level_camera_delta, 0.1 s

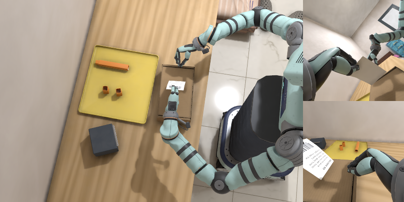R 97 1660 696, -25 71 -66, -93 0 36, 0, tips 11 33 104, 18 40 105, 3 41 105. L 70 1595 553, 6 55 83, -2 83 -55, 0, tips 14 -35 103, 17 -42 105, 4 -43 104. Base. Camera 2567, -2 95 30, 100 2 0

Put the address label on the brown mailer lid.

R500500500t500503499i500501500m500499500 L510508504503505501500t502475487i498518490m499508496 B500500500
